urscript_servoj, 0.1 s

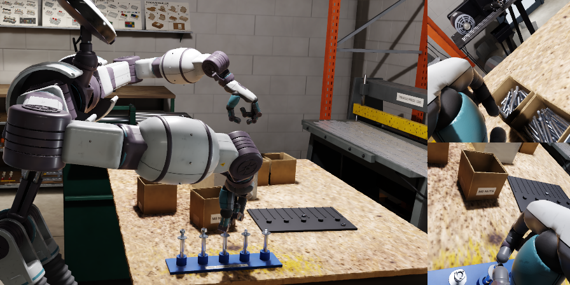R joints 128 81 -115 112 120 -63 -46, 538 -375 94, -17 -1 -99, 34 94 -7, 0, tips 24 43 133, 27 71 136, 9 55 79. L joints 128 84 -98 122 73 -68 41, 616 422 222, 0 0 -100, -100 0 0, 8, tips 24 -38 133, 26 -79 136, 9 -54 93. Torso joints 497. Base. Camera 481 -1726 615, 1 98 -21, 100 0 4
servoj([2.2324, 1.4123, -2.0060, 1.9521, 2.0873, -1.0937, -0.8055]) # right
rq_move(255) # right
set_thumb([0.024, 0.043, 0.133]) # right
set_index([0.027, 0.071, 0.136]) # right
set_middle([0.009, 0.055, 0.079]) # right
servoj([2.2360, 1.4729, -1.7079, 2.1280, 1.2747, -1.1878, 0.7161]) # left
rq_move(238) # left
set_thumb([0.024, -0.038, 0.133]) # left
set_index([0.026, -0.079, 0.136]) # left
set_middle([0.009, -0.054, 0.093]) # left
set_torso([0.497])
set_base([0.000, 0.000, 0.0000])

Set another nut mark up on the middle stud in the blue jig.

servoj([2.2360, 1.4137, -2.0006, 1.9535, 2.0884, -1.1013, -0.8015]) # right
set_thumb([0.025, 0.048, 0.131]) # right
set_index([0.028, 0.067, 0.134]) # right
set_middle([0.009, 0.056, 0.079]) # right
rq_move(239) # left
set_middle([0.009, -0.054, 0.092]) # left
set_base([0.000, 0.000, 0.0002])
